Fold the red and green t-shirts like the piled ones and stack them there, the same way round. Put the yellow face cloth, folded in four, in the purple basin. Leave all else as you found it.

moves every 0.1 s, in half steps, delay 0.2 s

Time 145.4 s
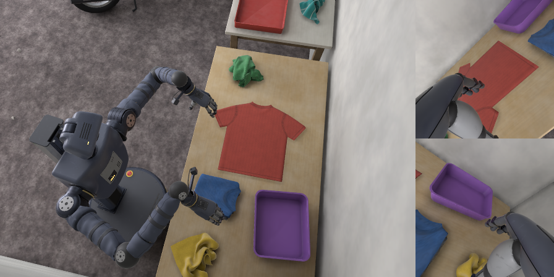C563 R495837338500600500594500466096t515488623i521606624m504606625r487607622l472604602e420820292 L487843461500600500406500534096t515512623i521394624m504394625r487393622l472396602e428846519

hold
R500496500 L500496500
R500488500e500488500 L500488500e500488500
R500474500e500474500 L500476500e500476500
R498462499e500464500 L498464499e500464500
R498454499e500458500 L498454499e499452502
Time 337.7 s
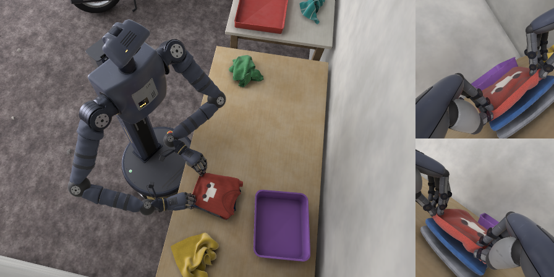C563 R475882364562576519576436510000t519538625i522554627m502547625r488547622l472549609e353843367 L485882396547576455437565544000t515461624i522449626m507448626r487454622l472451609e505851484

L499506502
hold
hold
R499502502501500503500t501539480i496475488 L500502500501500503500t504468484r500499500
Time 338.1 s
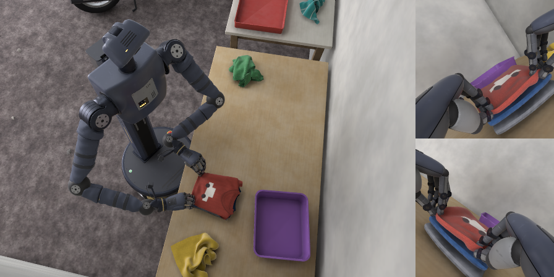C563 R473884365562576519576435510000t519538625i522554627m502548625r488547622l472549609e352844369 L483884397547576455438565544000t515461624i522448626m507449626r487454622l472451609e504852484

R497500501500500504500t499528487i497483493m502497497r499504500l499505501 L500500500502500504500t503477490i498513494m497506496r500495500l500496501
R498498499500500504500t497507496i499499498m502509500r498513500l499510501 L500500500502500504500t501497497i499497498m498495498r500490500l499490501
R498496499500500504500t496490499i500510499m501516500r499521502l500516500 L500498500502500504500t500511501i500487500m499490499r499479502l500483500
R499494502500500504500t497486500i503510498m501513500r500515501 L499496502504502505500t501514501i501484500m499487499r500484501l500486500
R499494502500500504500t497485500i501511498m501514501r501508499l499510499 L499494502t500515502i500487500m499487501r500490499l501493499e506492497
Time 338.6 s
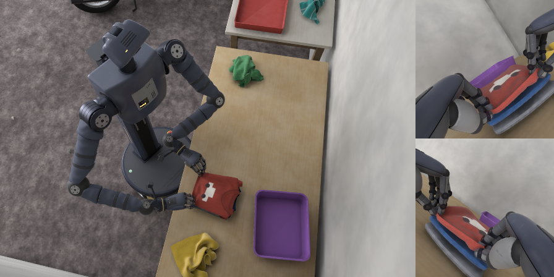C563 R473884365561577519577437510000t518540625i518557627m503550624r487551622l472553610e352842367 L483884397546577455436563544000t514460623i521447626m505448625r487449622l472447610e504852484

R500494500500500504500t499493500i500505499m501506500l501506499 L500494500502500504500t500506501i500496500m499493501l501495499
R498496499498500503500t500499500i500501500m500503500l501503500 L500494500t500501500
R498496499498500503500m500499500 L500494500502500504500m500501500
R499494502500500504500t500502500 L500494500
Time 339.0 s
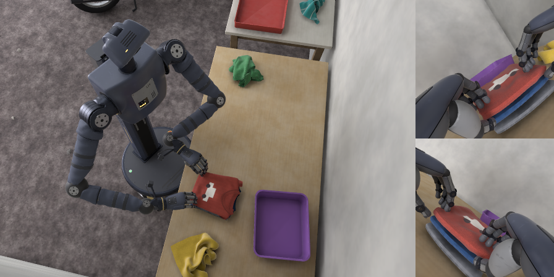C563 R473883365558579519579439510027t515525624i521568625m504567625r487566622l471568609e352839365 L483884397543579457435560546027t515474625i521432625m504433625r487433622l472434609e505850484

R499496502t500501500
hold
hold
hold
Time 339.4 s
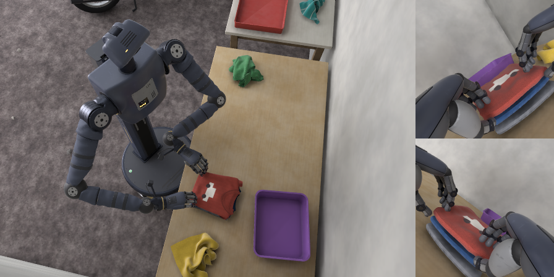C563 R472882365556581518580442511025t515527624i521567625m504566625r487566621l473569609e352837363 L483883397542580458434559547025t515473624i521433626m504434625r487433621l473431609e505850484

R494496503499500502500 L492496502502500504500
R488490505500500504500 L485490503504500505500
R483484506498500508500 L479484504506500506500
R480478507497498510500 L479478508507500509500
R488474505497498512500 L488472509507500511500
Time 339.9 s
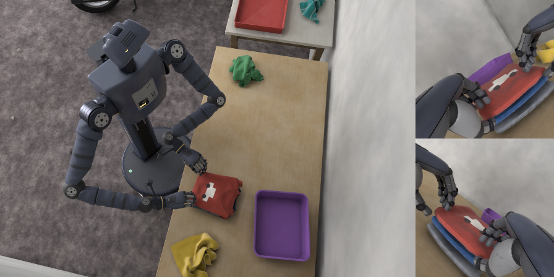C563 R471882365555582518581443511025t515527624i521567625m504566625r487566621l473569609e350835362 L481882397540582459433557548025t515473624i521433626m504434625r487433621l473431609e505850483

R497470501496500514500 L498470508509498512500e510490494
R502468497496502514500e519424460 L507468511509498512500
R500468493494502515500e521420464 L510468518510496511500
R499468490494502515500e520424470 L514468524513496510500
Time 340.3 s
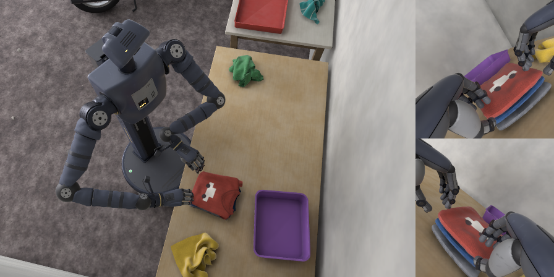C563 R468877366547587516586451513025t515527624i521567625m504566625r487566621l473569609e350823355 L478876399534587464429549550025t515473624i521433626m504434625r487433621l473431609e505850482

R500468488494502515500e519432476 L515468530513496510500
R500468484494502515500e512444484 L521468535513494510500
R499466481492502514500e510462492 L527468537514494508500
R499470481492504514500 L528472535514494508500
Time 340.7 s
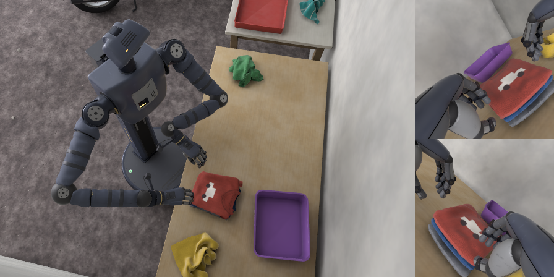C563 R468870364538592511591461513025t515527624i521567625m504566625r487566621l473569609e354806348 L480870404528592473424538552025t515473624i521433626m504434625r487433621l473431609e508847483

R498474483493504512500 L525474533512494507500
R499480486494502510500 L518478525509496505500e483528525
R502486489496500507500 L518486517508498502500e453558533
R500492496 L512496512504498500500e461544523
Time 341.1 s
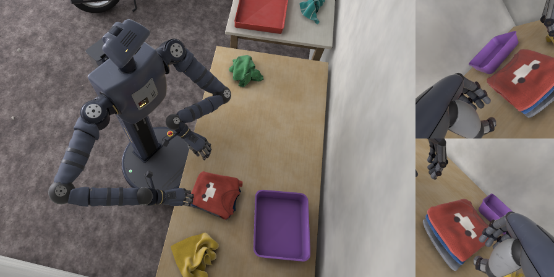C563 R467864360530595506594470513025t515527624i521567625m504566625r487566621l473569609e355800347 L485864412523596482420529552025t515473624i521433626m504434625r487433621l473431609e512845487

L506500506e485516510
hold
hold
hold
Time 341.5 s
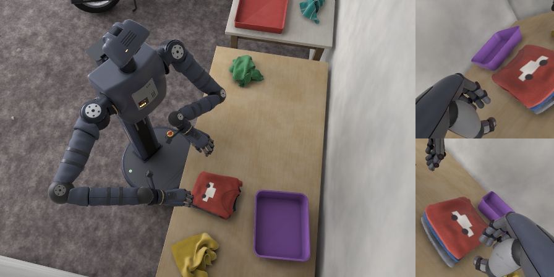C563 R467862358526597504596474513025t515527624i521567625m504566625r487566621l473569609e356799347 L488862415522597486418526552025t515473624i521433626m504434625r487433621l473431609e505853492

B500500505
B500500513
B500500522
R503500502 B500500531
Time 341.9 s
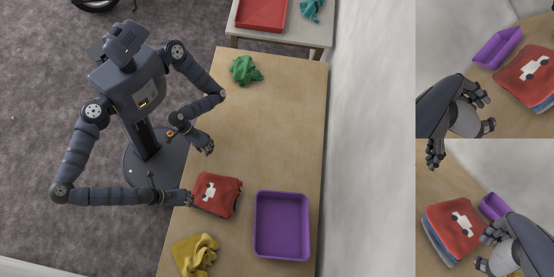C563 R468862358526597504595474514025t515527624i521567625m504566625r487566621l473569609e356799347 L489862416522597486418526551025t515473624i521433626m504434625r487433621l473431609e505853492

B500500539
L501500503 B500500547
B500500554
B500500561
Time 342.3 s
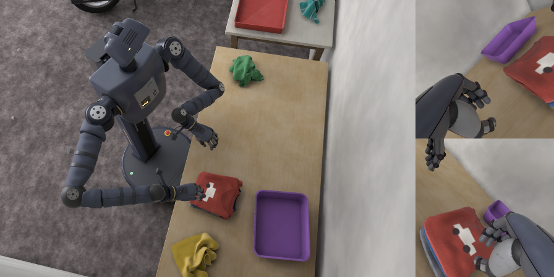C563 R480862366525597507594474524025t515527624i521567625m504566625r487566621l473569609e368799343 L495862425523597489413526542025t515473624i521433626m504434625r487433621l473431609e504853501

B500500566
R502500501 B500500571
L501500503500498500500 B500500575
R501498503 B500500579
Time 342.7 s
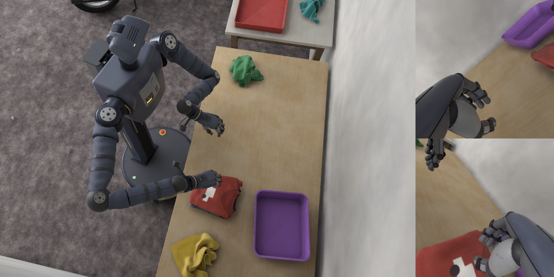C563 R497862379524597511588474539025t515527624i521567625m504566625r487566621l473569609e393799339 L503862441525597493407526528025t515473624i521433626m504434625r487433621l473431609e498853519

B500500581
B500500582
B500500582
B500500581
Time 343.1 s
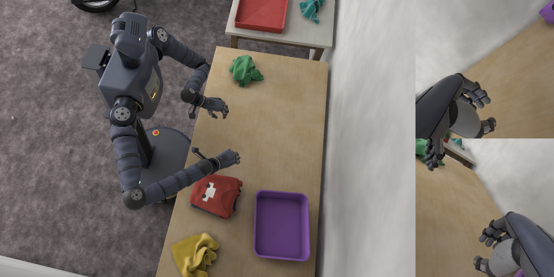C563 R521862408520597516575474561025t515527624i521567625m504566625r487566621l473569609e426799341 L509862469526597500403526501025t515473624i521433626m504434625r487433621l473431609e486853540

B500500579
B500500576
B500500572
B501500567
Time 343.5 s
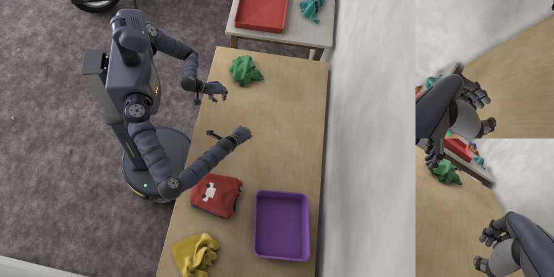C563 R534862439516597521558474577025t515527624i521567625m504566625r487566621l473569609e459799350 L509862495525597506406526478025t515473624i521433626m504434625r487433621l473431609e469853559

B501500562
B500500555
B500500548
R499500497 L499498497 B500500540
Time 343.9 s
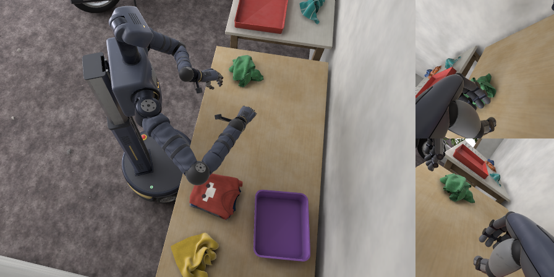C563 R540862463512597523544474586025t515527624i521567625m504566625r487566621l473569609e485799365 L504862513524597510411526462025t515473624i521433626m504434625r487433621l473431609e451853570

R499500497 B500500532
B500500524
R499500497 B500500515
L501500498500502500500 B501500506
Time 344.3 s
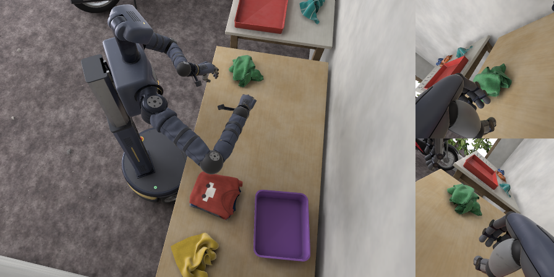C563 R541862480509597524532474591025t515527624i521567625m504566625r487566621l473569609e499799376 L499862525522597513417526451025t515473624i521433626m504434625r487433621l473431609e439853575

B508500500
B522500499
B537500499
B548500500
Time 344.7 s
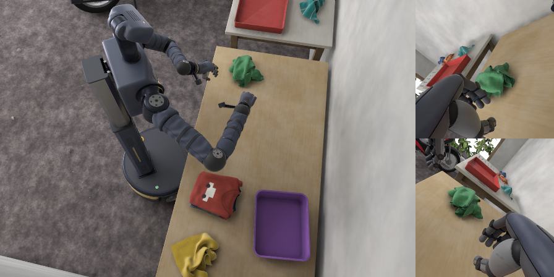C563 R542861484508596525530474592025t515527624i521567625m504566625r487566621l473569609e502799379 L500861528523596514418526450025t515473624i521433626m504434625r487433621l473431609e438853577

B555500500
B556500500
B551500500
B542500500
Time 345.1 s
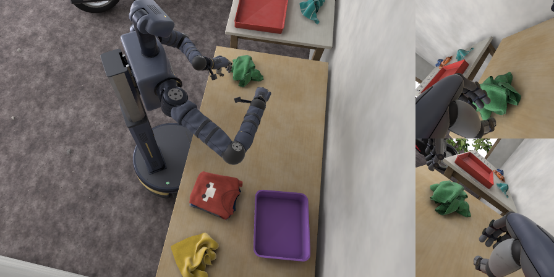C563 R563862492508597525530474592025t515527624i521567625m504566625r487566621l473569609e520799386 L521862536522597513418526450025t515473624i521433626m504434625r487433621l473431609e456853584

B530500500
B515500500
B503500495
B499500483
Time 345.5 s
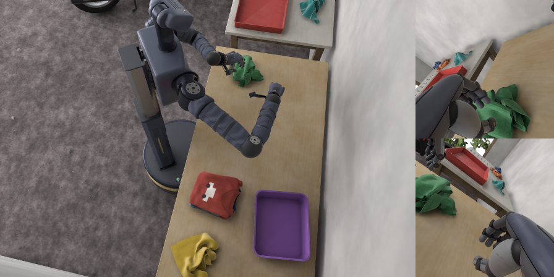C563 R578862498508597525530474592025t515527624i521567625m504566625r487566621l473569609e537799393 L536862543522597513418525449025t515473624i521433626m504434625r487433621l473431609e473853591

B499500469
R502500497 L502500497 B500500457
R505502496 B500500447
B500500438
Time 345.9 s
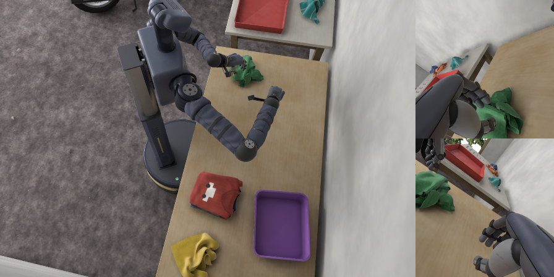C563 R577862489510597524536474590025t515527624i521567625m504566625r487566621l473569609e533799389 L538862536523597512415526455025t515473624i521433626m504434625r487433621l473431609e478853590

B500500431
R497498498 L498498499 B500500426
R498500499500502500500 L501500498 B500500424
R500502500 B500500426
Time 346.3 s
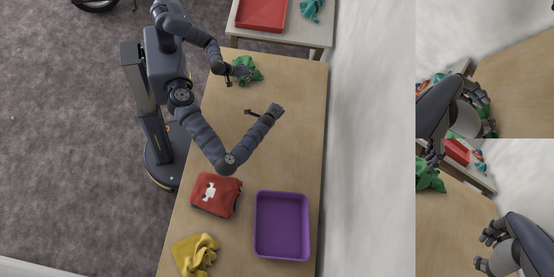C563 R574862463514597522552474581025t515527624i521567625m504566625r487566621l473569609e513799373 L544862517525597507408526472025t515473624i521433626m504434625r487433621l473431609e495853581

B500500429
B500500435
B500500442
B500500452
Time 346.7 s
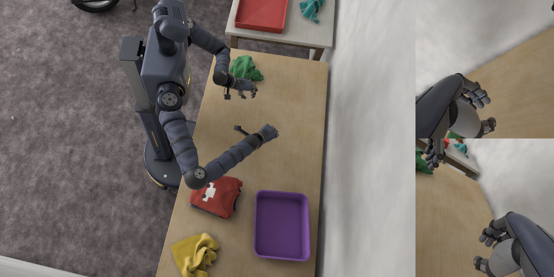C563 R565862437518597519568474569025t515527624i521567625m504566625r487566621l473569609e484799360 L547862495526597503404526491025t515473624i521433626m504434625r487433621l473431609e513853566

L501500503 B500500464
R501500503 B500500477
R502500504 B500500490
L500500504
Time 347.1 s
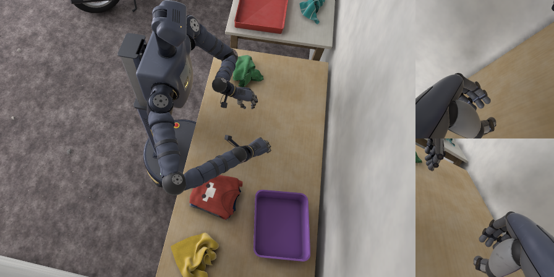C563 R555862418521597516578474557025t515527624i521567625m504566625r487566621l473569609e463799355 L546862479526597499404526506025t515473624i521433626m504434625r487433621l473431609e523853555

hold
hold
R500498500500498500500
hold
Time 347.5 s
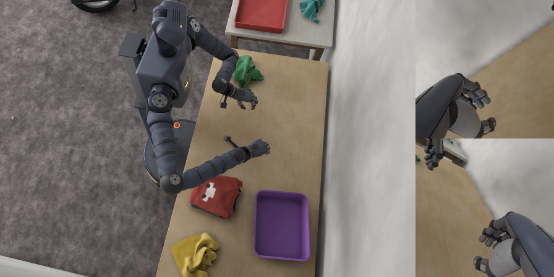C563 R554862417521597515578474557025t515527624i521567625m504566625r487566621l473569609e461799355 L546862478526597498404526507025t515473624i521433626m504434625r487433621l473431609e524853554

hold
hold
L502498513t500503500i500497500m500497500r500497500l500497500
L504496528501500503500
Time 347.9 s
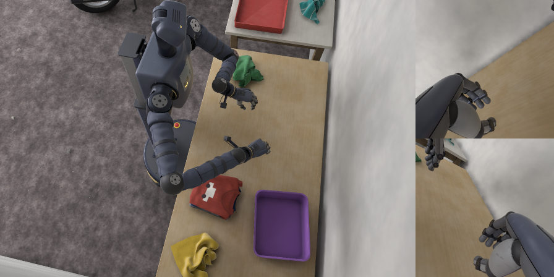C563 R554862417521597516578474557025t515527624i521567625m504566625r487566621l473569609e461799355 L546862478526597498404526507025t515473624i521433626m504434625r487433621l473431609e524853554

L506494545500502504500i500498500l500498500
L508494558500502507500
L510492573500502507500
L511492581500502507500e488472591
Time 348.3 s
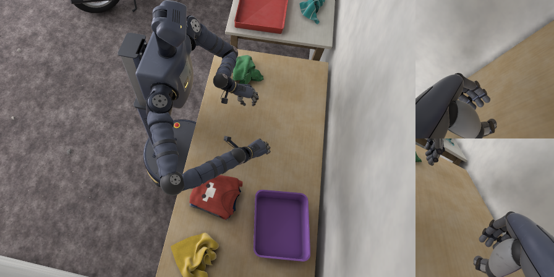C563 R554862417521597516578474557025t515527624i521567625m504566625r487566621l473569609e461799355 L547861484524597498403524507030t515476624i521431626m504431625r487430621l473428609e524852560

L509492584500502507500e484464598
L510494585500502507500e474460599
L510496571501502505500e475462583
L505498535
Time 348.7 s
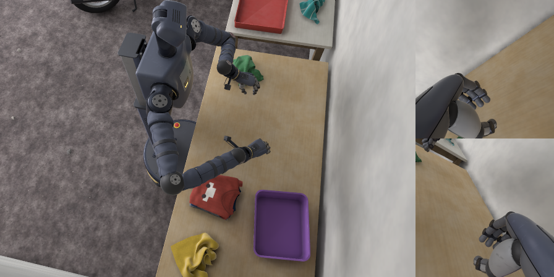C563 R554862417521597516578474557025t515527624i521567625m504566625r487566621l473569609e461799355 L549859503518598498402518509030t515476624i521431626m504431625r487430621l473428609e521847579

L502500508
L501500498
hold
hold
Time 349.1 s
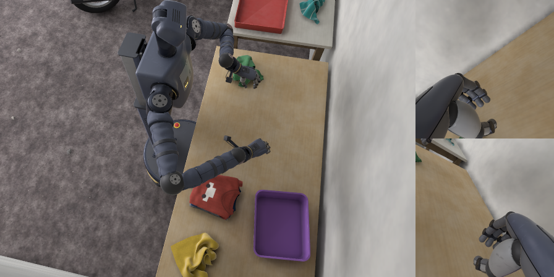C563 R554862417521597516578474557025t515527624i521567625m504566625r487566621l473569609e461799355 L550859510516599498402516510030t515476624i521431626m504431625r487430621l473428609e518842590

hold
hold
L510500511499502502500
L523500525501504503500
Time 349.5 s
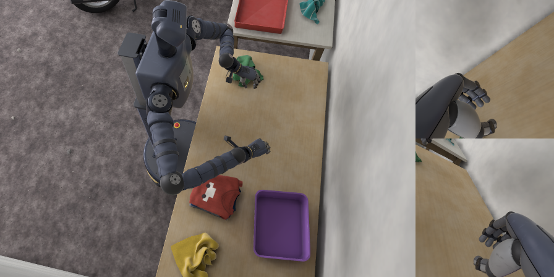C563 R554862417521597515578474557025t515527624i521567625m504566625r487566621l473569609e461799355 L550859510516599498402516510030t515476624i521431626m504431625r487430621l473428609e518842589

L534502541501504503500
L540502554501506503500
L545502566500508504500
L545502573500508504500
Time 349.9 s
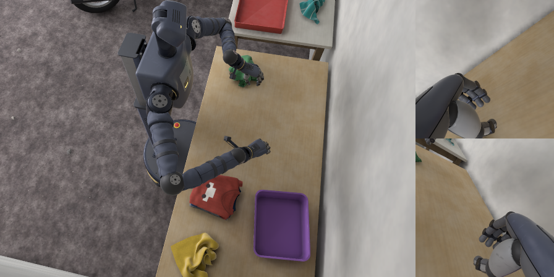C563 R554862417521597516578474557025t515527624i521567625m504566625r487566621l473569609e461799355 L556859516514599499402514513030t515476624i521431626m504431625r487430621l473428609e516837596

L539502579500508504500
L534504580500508504500
L530504580500508504500
L522504580500506504500
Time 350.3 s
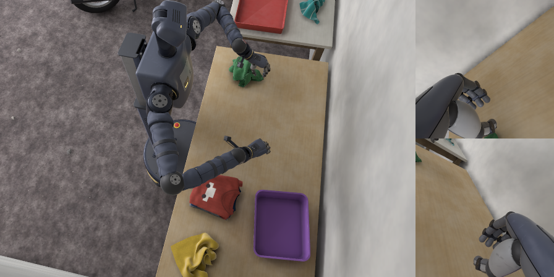C563 R554862417521597516578474557025t515527624i521567625m504566625r487566621l473569609e461799355 L565860532510599498402511519030t515476624i521431626m504431625r487430621l473428609e508822612

L515504581501506505500
L508504581502506504500
L500504583501506503500
L490504584500506504500
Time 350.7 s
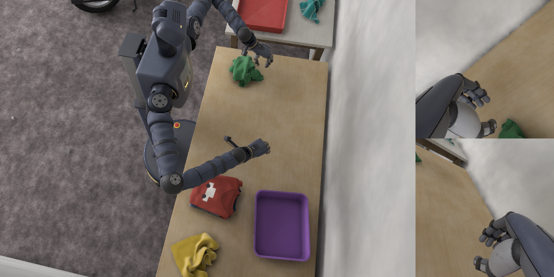C563 R554862417521597516578474557025t515527624i521567625m504566625r487566621l473569609e461799355 L569861550506600498403507524030t515476624i521431626m504431625r487430621l473428609e499802622

L480504586501506505500e461400503
L474504584501506505500
L470504578501504505500
L471504569501502505500
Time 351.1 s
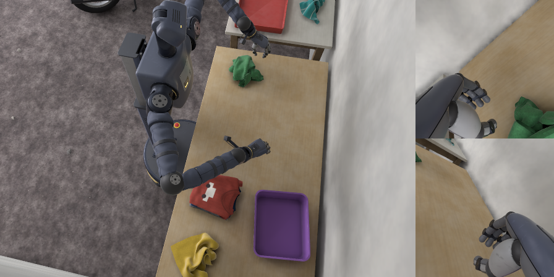C563 R554862417521597516578474557025t515527624i521567625m504566625r487566621l473569609e461799355 L567862566504600499404504528030t515476624i521431626m504431625r487430621l473428609e490780624

L474504552501502503500
L481502535501502503500
L490502517
L497502505
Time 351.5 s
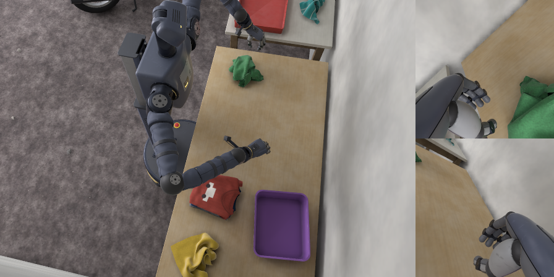C563 R554862417521597516578474557025t515527624i521567625m504566625r487566621l473569609e461799355 L561863582500600500405500531030t515476624i521431626m504431625r487430621l473428609e485765622

hold
hold
L505500487t500504500i500496500m500496500r500496500l500496500
L511500474t500512500i500488500m500487500r500488500l500488500
L515504458t500512500i500488500r500488500
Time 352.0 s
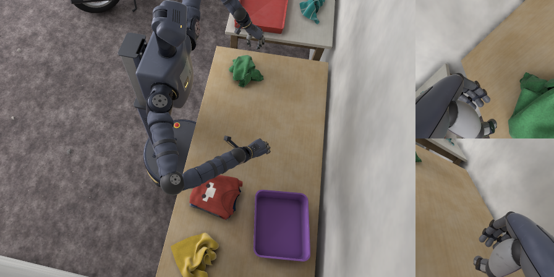C563 R554862417521597515578474557025t515527624i521567625m504566625r487566621l473569609e461799355 L560863583500600500405500531030t515476624i521431626m504431625r487430621l473428609e485762621

L518506446
L517508436501498498500l500497500
L513508431
L506510431500498500500
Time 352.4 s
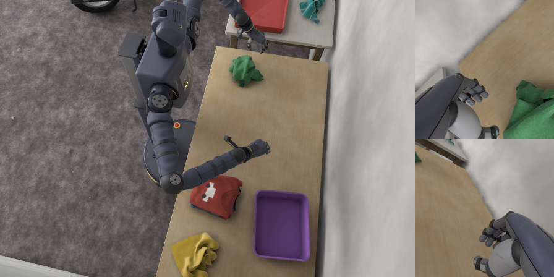C563 R554862417521597515578474557025t515527624i521567625m504566625r487566621l473569609e461799355 L562864576499600500405499531052t515487624i521420626m504419625r487419621l472417609e487771623

L499512434500498500500
L494514439501498498500
L491516441500496500500
L481518445500496500500
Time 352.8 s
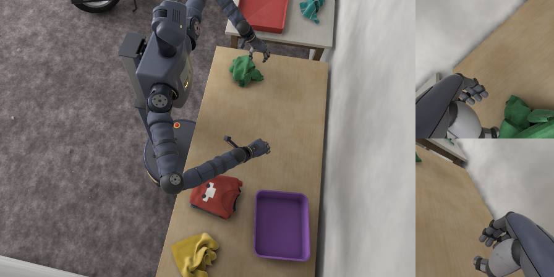C563 R554862417521597515578474557025t515527624i521567625m504566625r487566621l473569609e461799355 L564866560500600500404500529055t515488624i521418626m504418625r487417621l472415609e493787624

L470518448
L458520452500496500500
L448524458
L446524466500496500500
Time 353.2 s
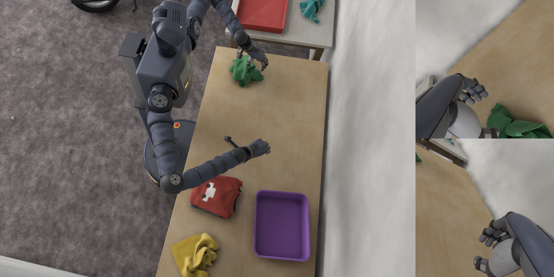C563 R554862417521597515578474557025t515527624i521567625m504566625r487566621l473569609e461799355 L560870548500600501404500527055t515489624i521418626m504418625r487417621l472415609e497801622

L448522474500496500500
L458516480
L470512487500498500500
L484506495
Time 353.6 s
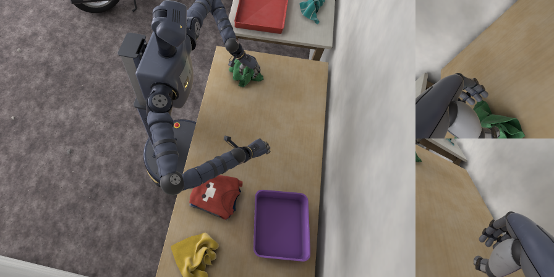C563 R554862417521597515578474557025t515527624i521567625m504566625r487566621l473569609e461799355 L550874541500600500403500524055t515489624i521418626m504418625r487417621l472415609e497809621

hold
L500500500
hold
L500500500
